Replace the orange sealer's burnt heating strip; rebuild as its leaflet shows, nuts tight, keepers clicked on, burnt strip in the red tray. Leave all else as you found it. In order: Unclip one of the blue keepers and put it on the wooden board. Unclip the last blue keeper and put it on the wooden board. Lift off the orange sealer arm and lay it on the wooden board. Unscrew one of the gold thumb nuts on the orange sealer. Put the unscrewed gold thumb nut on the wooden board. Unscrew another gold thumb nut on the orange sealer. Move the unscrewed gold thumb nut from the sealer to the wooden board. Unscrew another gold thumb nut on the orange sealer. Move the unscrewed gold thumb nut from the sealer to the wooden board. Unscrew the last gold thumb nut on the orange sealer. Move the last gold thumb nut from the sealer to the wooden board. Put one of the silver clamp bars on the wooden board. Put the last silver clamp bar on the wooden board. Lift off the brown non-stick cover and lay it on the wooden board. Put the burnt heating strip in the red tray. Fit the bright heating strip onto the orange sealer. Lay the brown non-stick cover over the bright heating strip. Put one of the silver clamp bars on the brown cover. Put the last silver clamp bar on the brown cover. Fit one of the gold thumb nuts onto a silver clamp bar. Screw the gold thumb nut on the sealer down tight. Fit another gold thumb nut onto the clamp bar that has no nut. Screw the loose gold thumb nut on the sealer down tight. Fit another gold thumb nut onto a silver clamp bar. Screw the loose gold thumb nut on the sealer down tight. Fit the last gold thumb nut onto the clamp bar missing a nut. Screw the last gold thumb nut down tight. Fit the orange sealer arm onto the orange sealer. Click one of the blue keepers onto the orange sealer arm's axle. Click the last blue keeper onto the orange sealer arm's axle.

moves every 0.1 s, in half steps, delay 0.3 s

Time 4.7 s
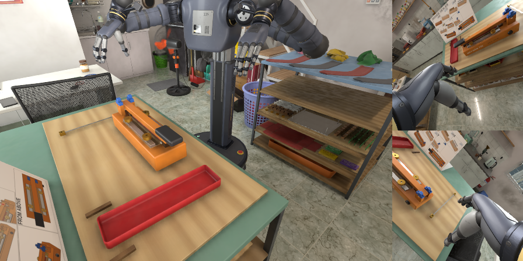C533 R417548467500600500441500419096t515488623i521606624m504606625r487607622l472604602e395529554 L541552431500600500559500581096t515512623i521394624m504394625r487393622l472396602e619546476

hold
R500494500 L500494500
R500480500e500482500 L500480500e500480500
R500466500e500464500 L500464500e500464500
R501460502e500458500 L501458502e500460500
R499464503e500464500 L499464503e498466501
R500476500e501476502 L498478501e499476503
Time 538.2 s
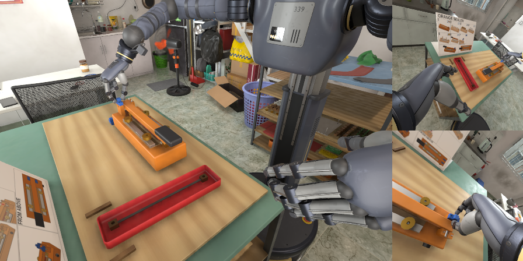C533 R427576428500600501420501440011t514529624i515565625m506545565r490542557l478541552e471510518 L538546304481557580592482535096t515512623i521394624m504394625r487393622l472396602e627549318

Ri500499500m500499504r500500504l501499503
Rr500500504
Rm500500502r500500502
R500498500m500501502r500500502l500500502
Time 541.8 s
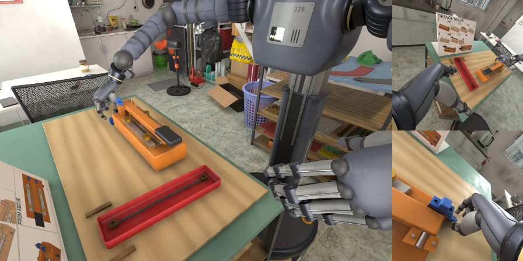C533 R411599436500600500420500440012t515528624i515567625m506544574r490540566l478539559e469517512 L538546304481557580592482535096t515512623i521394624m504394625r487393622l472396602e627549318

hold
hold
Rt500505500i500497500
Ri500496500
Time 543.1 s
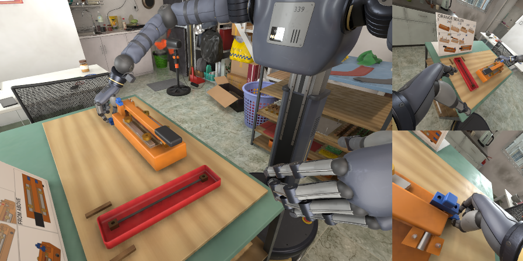C533 R411601436500600500420500440002t515535625i516561625m506544574r490540566l478539559e468517512 L538546304481557580592482535096t515512623i521394624m504394625r487393622l472396602e627549318

R500494500m500500497r500500497l501501498
R500488500i501489496m500500497l500500498
R500476500m500500497r500500497l500500498
R502468499
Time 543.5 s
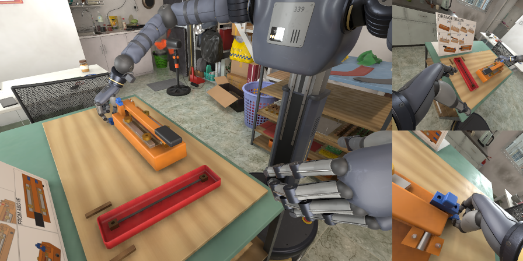C533 R411601436500600500420500440001t515536624i516560625m506544570r490540562l479540556e468517512 L538546304481557580592482535096t515512623i521394624m504394625r487393622l472396602e627549318

R502472499m500500497r500501497l500501498
R501484502
R498492501m500500497r500501498l500501498
hold
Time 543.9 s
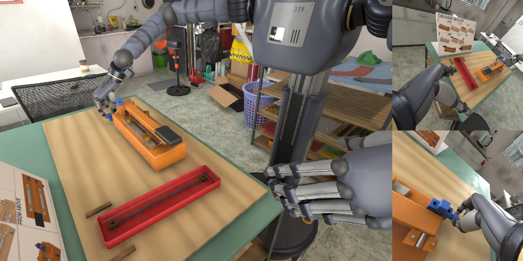C533 R411595436500600500420500440001t515536624i516560625m507544567r490541559l479540553e469516514 L538546304481557580592482535096t515512623i521394624m504394625r487393622l472396602e627549318

Rm500501498r499501499l500501499
hold
hold
R503494501r500501499
R504484500
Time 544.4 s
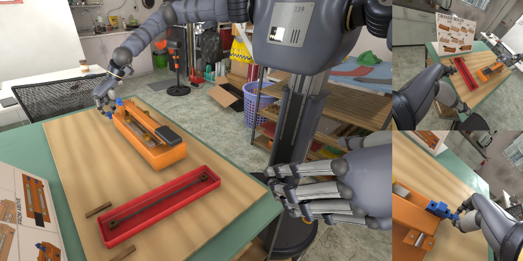C533 R411594436500600499420500440001t515536624i516560625m507545563r490542557l478542551e469515514 L538546304481557580592482535096t515512623i521394624m504394625r487393622l472396602e627549318

R509464500
R515446499
R521426500
R525412500
R531406499500498500500e514474526
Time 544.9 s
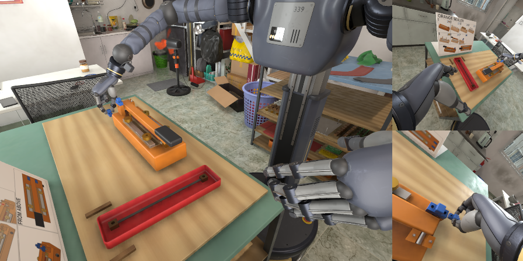C533 R412589436500600499420500440001t515536624i516560625m507545563r490543556l478542551e471513517 L538546304481557580592482535096t515512623i521394624m504394625r487393622l472396602e627549318

R538416498e512478523
R558456498e515490524
R576498498501498497500e517500523
R569526497
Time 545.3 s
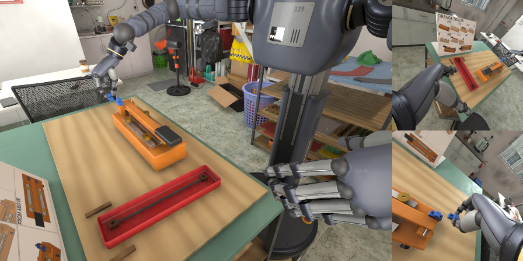C533 R418569435499600499420499440001t515536624i516560625m507545563r490543556l478542551e474508523 L538546304481557580592482535096t515512623i521394624m504394625r487393622l472396602e627548318

R549538498
R530532500499500498500
R513518500
hold
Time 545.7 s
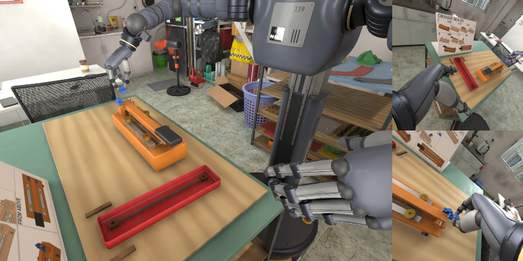C533 R433570435500600500421500439001t515536624i516560625m507545563r490543556l478542551e477509526 L538546304481557580592482535096t515512623i521394624m504394625r487393622l472396602e627549318

hold
R500500500
hold
hold
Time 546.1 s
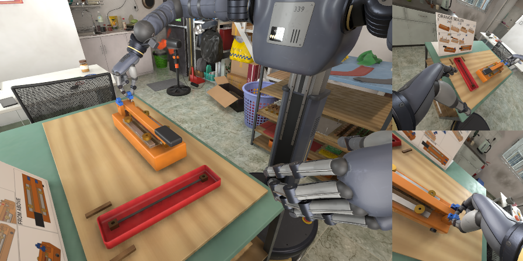C533 R436573435501600499421500439001t515536624i516560625m507545563r490543556l478542551e477509527 L538546304481557580592482535096t515512623i521394624m504394625r487393622l472396602e627549318

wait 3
R500504500501500502500
R500508500
R503510501
R500510500
R500506500
R500502500
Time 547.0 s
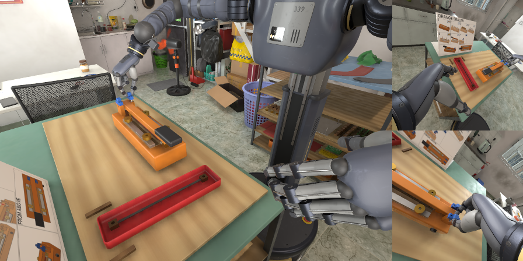C533 R436574435500600500421500439001t515536624i516560625m507545563r490543556l478542551e477510526 L538546304481557580592482535096t515512623i521394624m504394625r487393622l472396602e627549318

hold
hold
hold
hold
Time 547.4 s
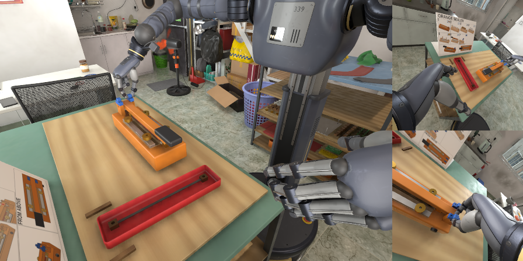C533 R436576435500600500421500439001t515536624i516560625m507545563r490543556l478542551e477510526 L538546304481557580592482535096t515512623i521394624m504394625r487393622l472396602e627549318

Rt502520492i503481492m500500501r500500501
R500500500t504531485i506471485
R500504500t505534483i507468483
R500508500m500500499r500500499
R501512502
R500520500r500501499
R500526500
R500528500
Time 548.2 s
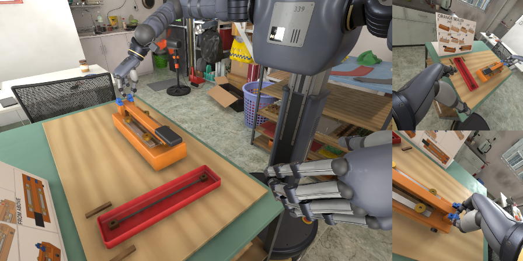C533 R436576435500600499421499439000t515537624i516559625m507545563r490543556l478542551e477510526 L538546304481557580592482535096t515512623i521394624m504394625r487393622l472396602e627548318

R501530502
hold
R500528500
hold
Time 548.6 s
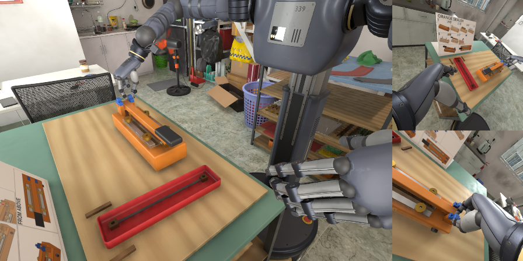C533 R436577435499600499421498439000t514537624i516559624m507545563r490543556l478542551e476510526 L539545304481557580592482535096t515512623i521394624m504394625r487393622l472396602e627548318

R500522500
R500516500
R500508500
R500502500
R500498500
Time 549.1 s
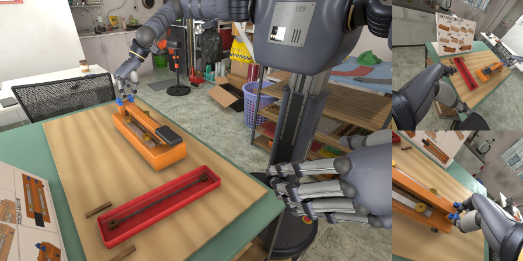C533 R436577435499600499421498439000t514537624i516559624m507545563r490543556l478542551e476510526 L539546304481557580592482535096t515512623i521394624m504394625r487393622l472396602e627549318

R500496500
hold
hold
R502496499
